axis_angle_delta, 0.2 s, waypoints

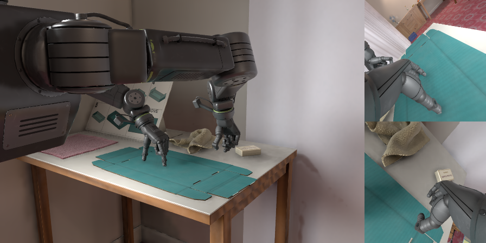R 629 -162 779, -37 3 -93, 93 -7 -37, 28, tips 13 11 90, 13 67 91, 5 37 63, -8 34 56, -18 33 50. L 517 8 755, 0 -1 -100, 5 100 -1, 53, tips 13 11 103, 13 -74 107, 5 -36 63, -9 -33 56, -18 -33 50. Base. Camera -264 -597 1082, 82 53 -20, 54 -84 -1

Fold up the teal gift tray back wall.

right position: -0.2 -6.6 -0.1; rotation: 0.10 -0.99 -0.05 0.6; gripper: 2.8; thumb: 0.0 0.0 0.1; index: 0.0 -0.1 0.0; middle: 0.1 0.0 0.0; ring: 0.0 0.0 0.0; little: 0.0 0.0 -0.1
left position: -0.2 -5.0 -0.5; rotation: 0.67 -0.47 -0.57 1.0; gripper: 5.8; thumb: 0.0 0.0 0.0; index: 0.0 -0.9 -0.2; middle: 0.0 0.0 0.0; ring: 0.0 -0.1 0.1; little: 0.0 0.0 0.0
base: 0.0 0.0 0.0
